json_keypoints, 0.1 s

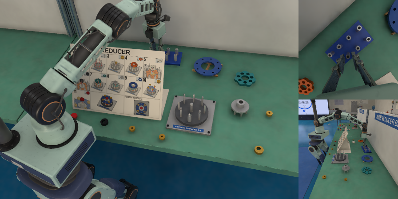R 711 -44 61, 8 -1 -100, -18 -98 0, 28. Base. Camera -341 -643 1024, 57 37 -74, 47 -88 -8
{"arm": {"points": [702.1, -42.4, 180.8, 715.4, -20.8, 61.1, 707.0, -67.5, 61.1]}, "base": [0.0, 0.0, 0.000]}

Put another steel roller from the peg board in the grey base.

{"arm": {"points": [701.8, -42.4, 171.7, 715.0, -23.2, 52.1, 707.4, -65.1, 52.1]}}
